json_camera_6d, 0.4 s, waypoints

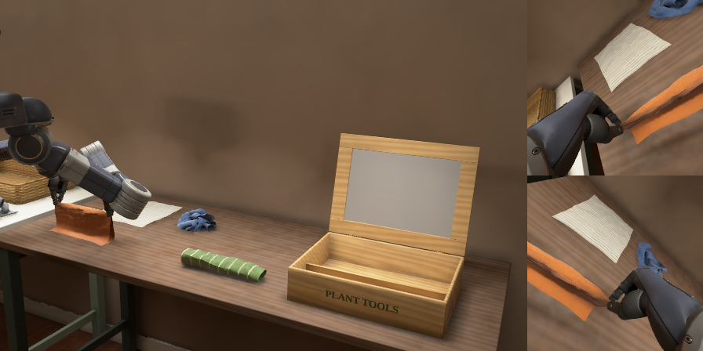R -526 127 1885, -9 99 11, 45 -6 89, 0, tips 14 38 125, 17 50 125, 6 45 63, -10 43 56, -22 42 51. L -753 93 1998, -9 99 11, -45 6 -89, 0, tips 15 -38 125, 16 -52 126, 6 -45 63, -10 -42 56, -22 -42 51. Base. Camera 1538, 2 -97 -25
{"right": {"position": [-0.526, 0.127, 1.885], "rotation": [-0.889, -0.130, 0.439, 0.448, -0.055, 0.892], "gripper": 0.000, "thumb": [0.014, 0.038, 0.125], "index": [0.017, 0.050, 0.125], "middle": [0.006, 0.045, 0.063], "ring": [-0.010, 0.043, 0.056], "little": [-0.022, 0.042, 0.051]}, "left": {"position": [-0.753, 0.093, 1.998], "rotation": [0.887, 0.134, -0.442, -0.452, 0.055, -0.890], "gripper": 0.000, "thumb": [0.015, -0.038, 0.125], "index": [0.016, -0.052, 0.126], "middle": [0.006, -0.045, 0.063], "ring": [-0.010, -0.042, 0.056], "little": [-0.022, -0.042, 0.051]}, "base": [0.000, 0.000, 0.000]}

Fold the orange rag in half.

{"right": {"position": [-0.515, 0.141, 1.913], "rotation": [-0.889, -0.130, 0.438, 0.439, 0.025, 0.898], "gripper": 0.000, "thumb": [0.017, 0.058, 0.118], "index": [0.021, 0.032, 0.117], "middle": [0.006, 0.045, 0.063], "ring": [-0.011, 0.043, 0.055], "little": [-0.021, 0.041, 0.052]}, "left": {"position": [-0.742, 0.107, 2.025], "rotation": [0.887, 0.137, -0.441, -0.441, -0.029, -0.897], "gripper": 0.000, "thumb": [0.017, -0.060, 0.117], "index": [0.020, -0.032, 0.117], "middle": [0.006, -0.045, 0.062], "ring": [-0.011, -0.043, 0.056], "little": [-0.021, -0.042, 0.051]}, "base": [0.000, 0.000, 0.000]}
